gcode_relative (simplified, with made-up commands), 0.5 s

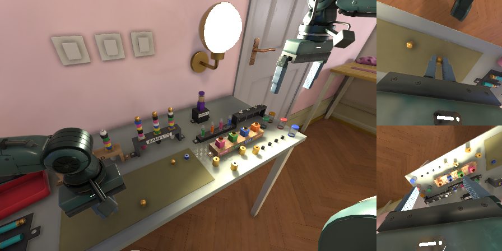R 439 -445 1031, 0 0 -100, 0 100 0, 110. L 353 107 811, 1 0 -100, -29 96 0, 15. Base. Camera 113 -26 1209, 77 -24 -59, -30 -96 0

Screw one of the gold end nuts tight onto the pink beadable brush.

T2 G91 G1 X46.1 Y32.6 Z47.3 A-0.3 B-0.1 C20.1 S0.4
